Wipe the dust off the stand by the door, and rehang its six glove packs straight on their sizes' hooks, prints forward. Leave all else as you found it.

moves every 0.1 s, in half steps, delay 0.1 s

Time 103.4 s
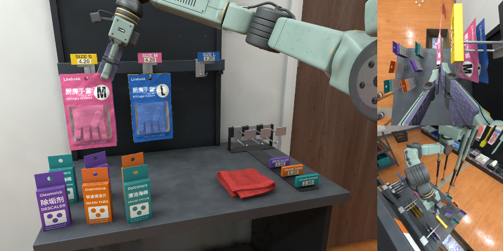C514 R442507436459591489477501597001e548482418

R495500520502496501500
hold
hold
hold
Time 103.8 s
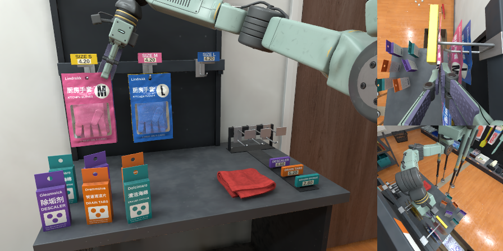C514 R440507441459591489474500597001e544482416

R499500506
R497500514500502500500
R497502514
R498504513
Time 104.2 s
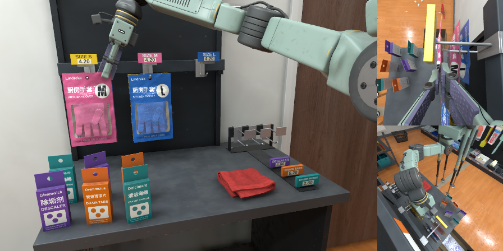C514 R440507443459591489475500597001e543482416

R497506510500502500500
R497506510
R497506510502502501500
R498506508
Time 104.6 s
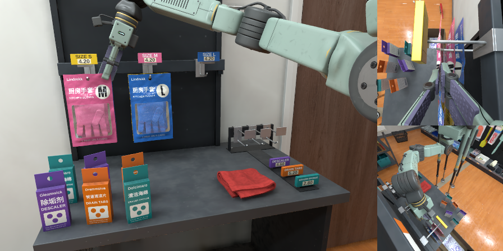C514 R439509445459591490476500597001e542483416

R499504506500502500500
R498504504498502499510
R499502502500502500504
R502498501
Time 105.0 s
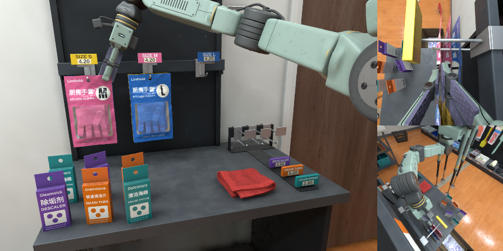C514 R439510447459591490477500597005e541483416

R508486502504500502500
R514470503505500503500
R525454508510500503500
R536444514510500503504e536468500
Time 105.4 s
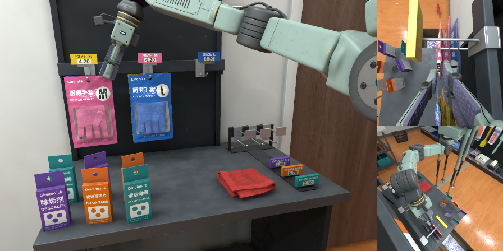C514 R440507447458591493478498597010e543482416

R554440523508500502500e542464501
R573442532506500501500e555472503
R588460533504498500500e568486507
R597478531e578498510
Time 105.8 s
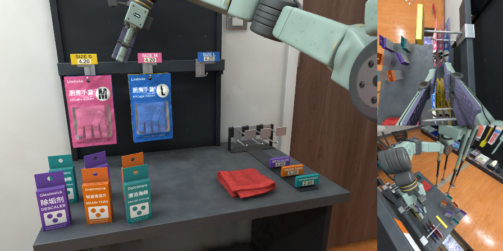C514 R452494452457590499478491597014e553475417

R603492527500500500500e587504510
R602500524e587508506
R600502524e582510501
R588504517e567510500
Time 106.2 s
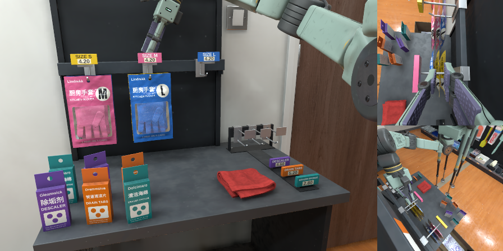C514 R476491458456590500478489597014e576476418

R564520506493500496500
R535534493487500495500
R510540485486500497500
R499534484488500496500
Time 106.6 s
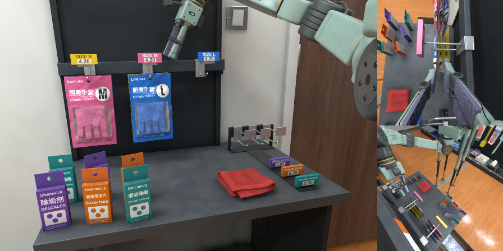C514 R488496459458590495478495597014e583481419

R498520490493500496500
R497506496
hold
hold
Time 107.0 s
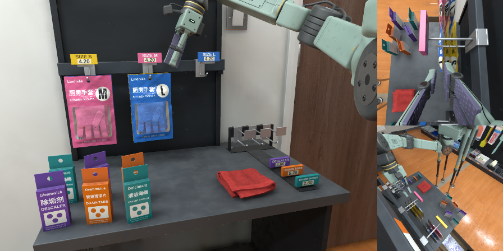C514 R488500457459591491478500597014e583482420

R494510504
R488522505
R483534503
R483538498
